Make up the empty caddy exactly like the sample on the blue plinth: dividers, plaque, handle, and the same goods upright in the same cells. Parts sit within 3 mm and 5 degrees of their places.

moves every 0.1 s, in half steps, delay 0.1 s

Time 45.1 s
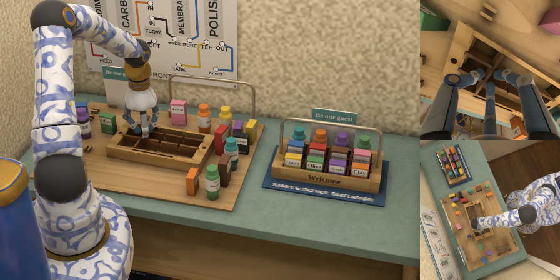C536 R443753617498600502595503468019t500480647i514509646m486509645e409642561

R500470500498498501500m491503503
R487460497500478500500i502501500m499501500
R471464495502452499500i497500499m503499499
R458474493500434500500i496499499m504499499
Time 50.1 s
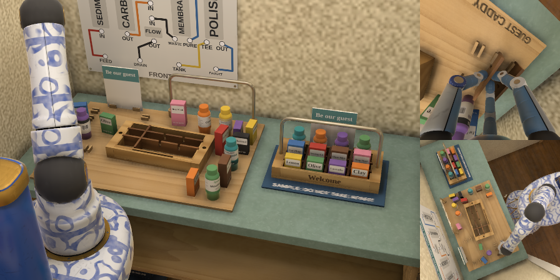C536 R387758606500600501404500527008t500487647i508506648m489507647e406636554

Rt500525486i477485480m526484481
Rt500526484i477483479m524483480
Ri478483480
Rt500524485
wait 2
R498480501
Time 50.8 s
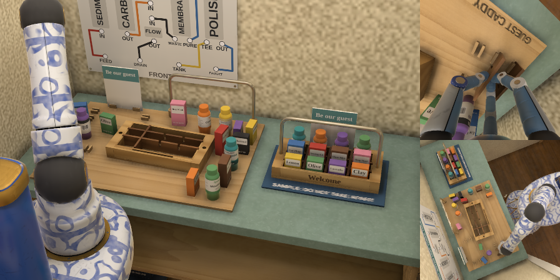C536 R387758606500600501404500527001t500490647i505505645m494505645e406636554

R500462500500502500500i479482481m522482481
R508454501501512502500
R517454502500522500500e502478470
R522464502500530500500
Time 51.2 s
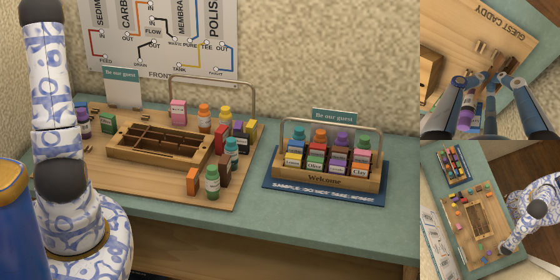C536 R388750606500600502406499534001t500489647i505505645m494505645e407633550

R524476504500534500500i480481481m521481481
R528486503500536500500
R528490503500536500500
R528492503500536500500
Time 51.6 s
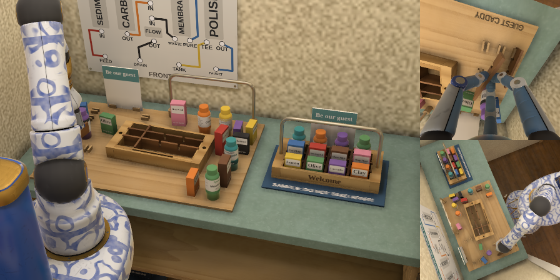C536 R394745606500600502418499557001t500489647i505505645m494505645e407630546

R528494503500536500500
R528496503500536500500
R525498503500536500500
R525498503500534500500t500525484i481481481m520481481
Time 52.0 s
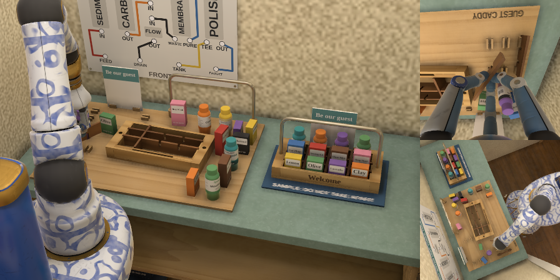C536 R400744607500600502437499577001t500489647i505505645m494505645e408629545

R527498501500534500500
R528496503500536500500
R528496503500536500500i482480482
R528498503500536500500
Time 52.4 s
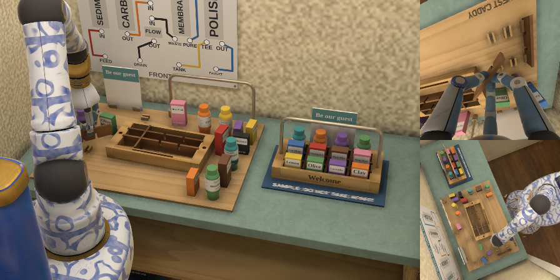C536 R406744608500600502460498592001t500489647i505505645m494505645e409629545

R525498503500536500500t500524485i476484479m524484480
R525496503499536498500
R525496503500534500500
R528498503500534500500
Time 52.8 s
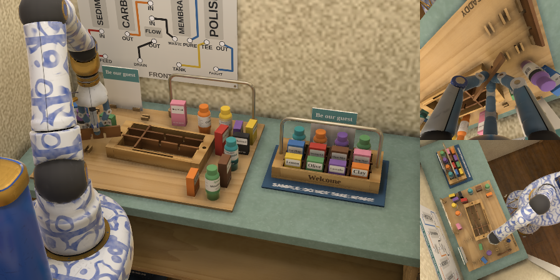C536 R412743608500600501487499599001t500490647i505505645m494505645e409629545

R528498503500534500500
R525498503500534500500
R525498503500536500500
R527498501500536500500
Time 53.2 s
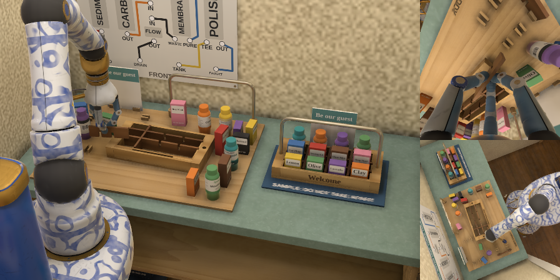C536 R418743609500600501514499599001t500490647i505505645m494505645e410629546

R528496503500536500500
R527496501502536499500
R527498501502536499500
R525498503500534500500
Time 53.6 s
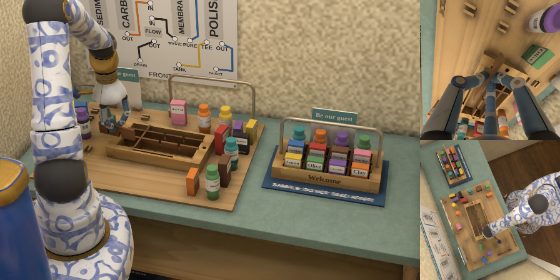C536 R424742609500600502541498591001t500490647i505505645m494505645e411630546

R527498504500534500500
R527496504500536500500
R528496503500536500500
R527498501500536500500
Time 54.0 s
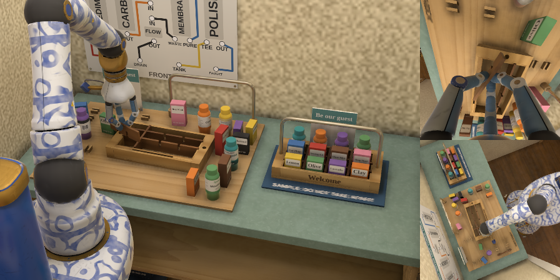C536 R430742610500600501565499576001t500490647i505505645m494505645e411630547

R527498501500534500500
R525496503500534500500
R528496503500536500500
R527498501500536500500
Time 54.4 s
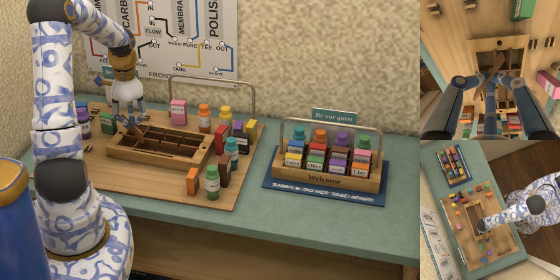C536 R436741611500600501583500556001t500490647i505505645m494505645e412631549

R527498501500536500500
R525498503500534500500
R528498503502534499500e493508511
R527498504502536499500e493508511
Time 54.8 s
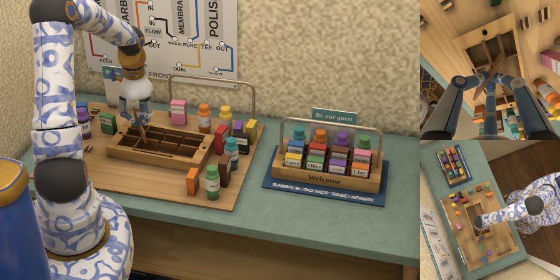C536 R442741611499600501595500532001t500490647i505505645m494505645e413632550

R525496503500536500500
R527498501500536500500
R528500503500536500500
R525502503500534500500
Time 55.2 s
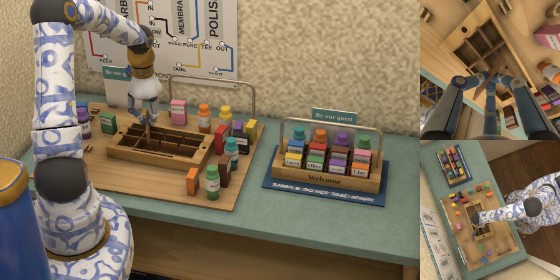C536 R448741612500600501600500504001t500490647i505505645m494505645e412634552

R527502501500534500500
R528506503500536500500
R525512503500534500500
R517518502500524500500
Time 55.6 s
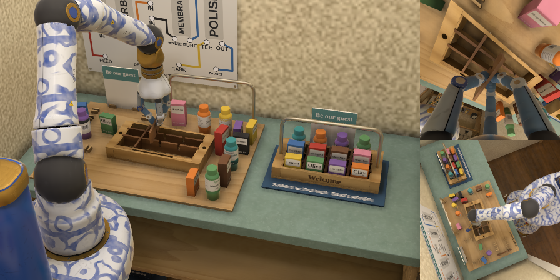C536 R454742613499600501597501476001t500490647i505505645m494505645e413637556

R510520500502512499500
R504514499502506499500
hold
hold
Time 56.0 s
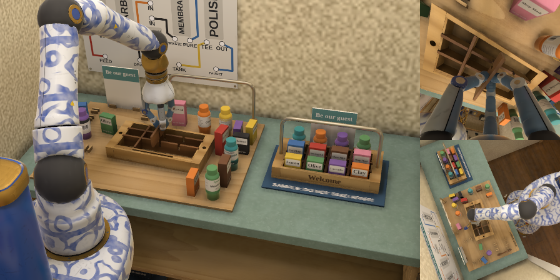C536 R456745613500600502595501467001t500490647i505505645m494505645e414639558

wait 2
R500502500498500501500
R501506502497498503500
R503510503497498505500
R501510502
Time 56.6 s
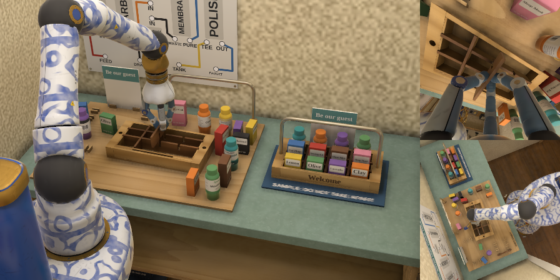C536 R456746613499600501595501468001t500490647i505505645m494505645e415640559

R502508499500500503500
R500506500
R499504498
hold
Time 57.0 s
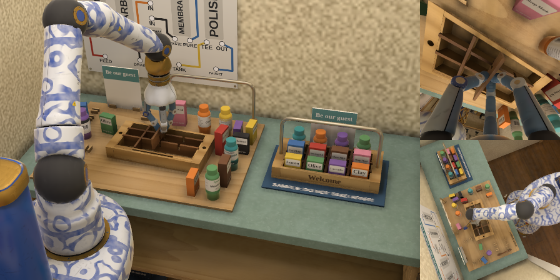C536 R456748613497600500595503468001t500490647i505505645m494505645e416641560

R499500496
R499502496
R500504500
R501504502
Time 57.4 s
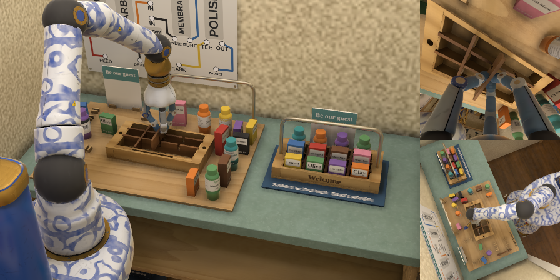C536 R456748612497600500595503468001t500490647i505505645m495505645e416641560

R501504502
R500506503
R498508501
R499510498
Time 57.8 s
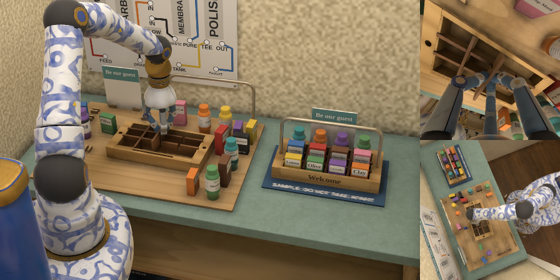C536 R456750613496600500595503468001t500490647i505506645m494505645e416642561

R500510497
R502510499
R500510500
R502506499
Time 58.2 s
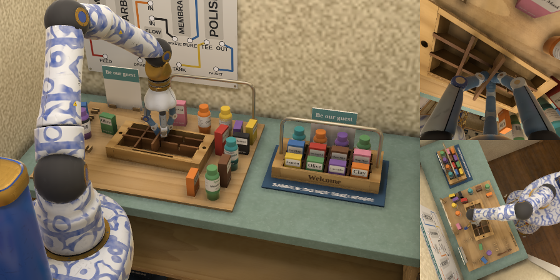C536 R456752613496600500595503468001t500490647i505506645m494505645e416642562

hold
R504502499
R504502499
R504502499
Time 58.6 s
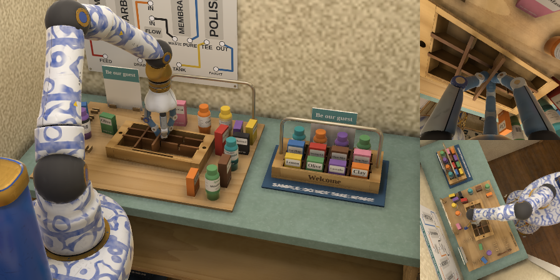C536 R456753613496600500595503468001t500490647i505506645m494505645e417643562

R503500497
hold
R502500499
R500502500
R498502501
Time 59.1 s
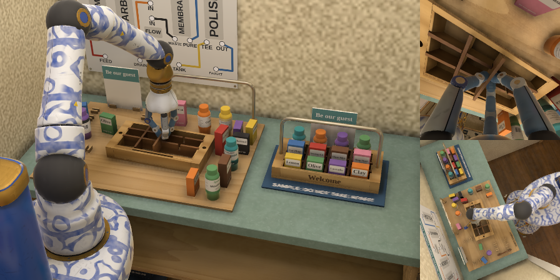C536 R457753612496600500595503468001t500489647i505505645m495505645e417643562

hold
R498500501
hold
hold
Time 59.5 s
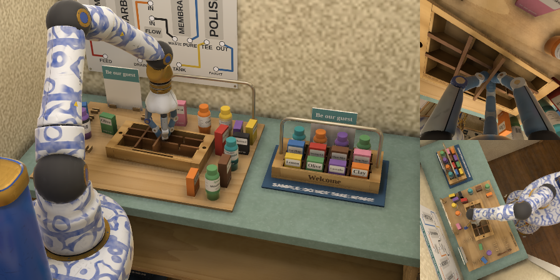C536 R457753613497600500595503468001t500490647i505506645m495505645e417643562

hold
Rt500516491i484489488m516489488
Rt500504499i496497498m504497498
Rt500499500i501500500m499500500
Rt500499500i501500500m499501500
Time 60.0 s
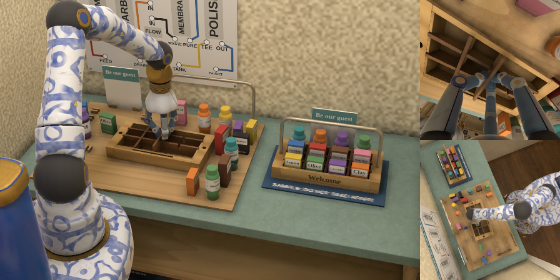C536 R457753613497600500595503468002t500489647i505506646m494506645e417643562

Rt500499499i501501499m499501499
Rt500499499i502501499m498501499
Rt500494499i507503500m494503500
Rt500493499i508503501m493503501
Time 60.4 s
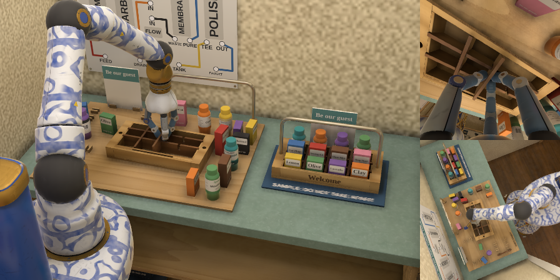C536 R457753613497600500595503468007t500486647i507507645m492507645e417643562

Rt500495500i508502502m493502502
Rt500499500i508502502
Ri508502502m495500501
R500502500i509502502
Ri509502503m494501502
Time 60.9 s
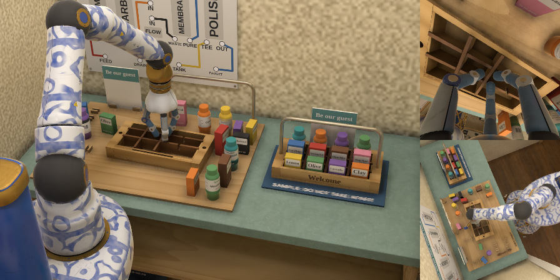C536 R457753613497600500595503468018t500480647i513509645m486509645e417643562

Ri510502503
Rm494501502
Ri510503504m493502502
Ri510503504
Ri511503504m493502503
R500490500i511503505m493502503
R498472501i512504505m493502503
R482462499500480500500i502501501m501500500
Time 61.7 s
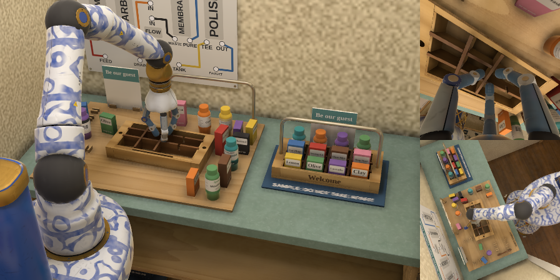C536 R457752613497600500595503468027t500480647i521510648m480510648e417642562

R459462497500452500500i494499498m504499499
R443476497500434500500i492498497
R436488497501426502500
R433496497501424502500
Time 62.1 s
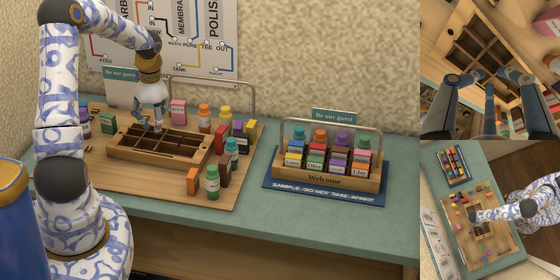C536 R449745612497600499600503499026t500480647i520511648m482510647e414637556

R433500497503422500500m501500499
R435502496503422500500
R435502496501424502500
R433500497501424502500
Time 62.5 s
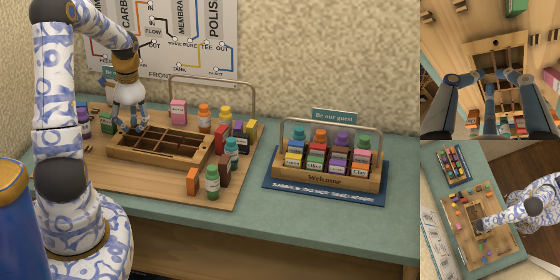C536 R434745611498600500583502555023t500480647i517510647m483510647e412633551

R435500496500426500500
R435502496500424500500
R435502496501424502500
R435500496501424502500
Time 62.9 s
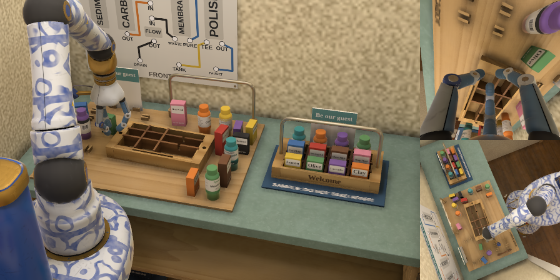C536 R419745611499600500538501593023t500480647i517510647m483510646e410631549

R435500496500426500500
R433502497500426500500e483500498
R433502497501424502500e483502498
R435502496501424502500e490502500
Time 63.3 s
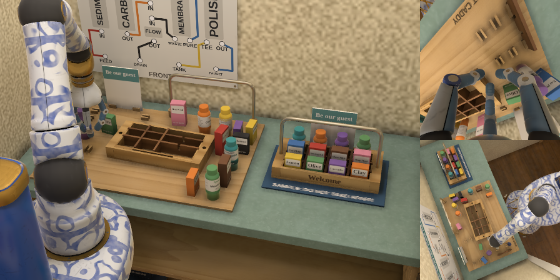C536 R405745610499600500480500598023t500480647i517510647m483510646e407631547

R436500497500422500500
R436502497500424500500
R435504496500428500500
R442508495501434502500
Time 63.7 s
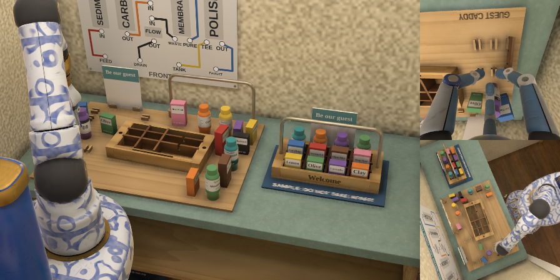C536 R390745609500600500428500570023t500480647i517510647m483510646e405632548

R449512497501438502500
R463518499500454500500
R476520499500474500500
R489514499500488500500
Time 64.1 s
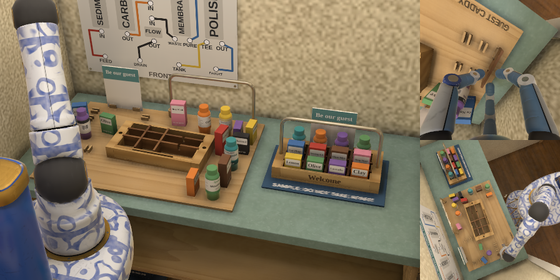C536 R379748608500600500405500531023t500480647i517510647m483510646e403634551

hold
R500500500
hold
hold
R500510500
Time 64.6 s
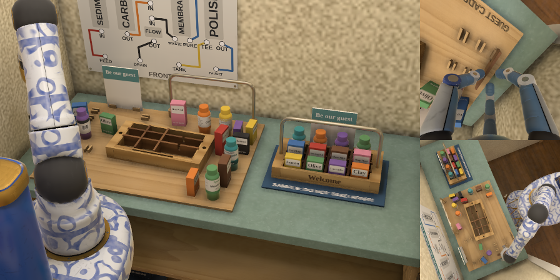C536 R377750608500600500403500526023t500480647i517510647m483510646e402635552

R503520500501502502500
R503528500
R501530502
R500526500
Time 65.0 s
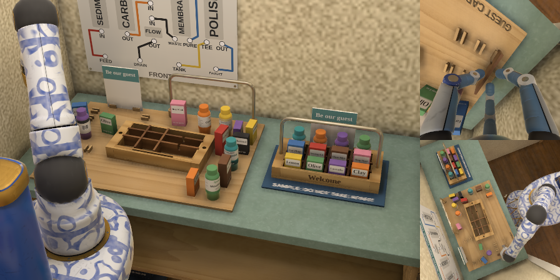C536 R377755609499600500404499527023t500480647i517510647m483510646e402637554

R500518500
R502508499
hold
hold
